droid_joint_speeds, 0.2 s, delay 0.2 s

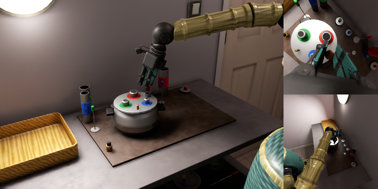R joints 144 32 52 102 120 63 39, 757 -91 206, 34 11 -94, 29 -96 -1, 26. Torso joints 403. Base. Camera -68 653 702, 67 -59 -45, -66 -75 -2

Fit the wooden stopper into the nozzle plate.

[-0.02, -0.01, -0.02, 0.04, -0.04, -0.05, 0.04, 1.00, 0.000, 0.000, 0.000, 0.00]
